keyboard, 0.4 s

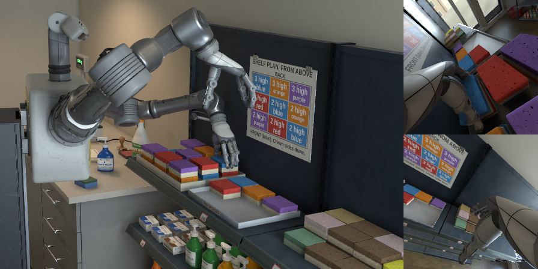R 75 317 1583, 0 100 0, 95 0 30, 104, tips 9 -10 133, 25 112 135, 7 113 135, -11 113 131. L 95 666 2201, 3 100 1, -44 0 90, 104, tips 8 13 132, 25 -112 135, 6 -109 135, -11 -109 131. Base. Camera 733, 1 25 97, 100 -3 0

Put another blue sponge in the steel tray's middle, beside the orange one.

L> r11 x16 thumb 0 -7 3 index 0 5 2 middle 0 1 1 ring 0 1 0
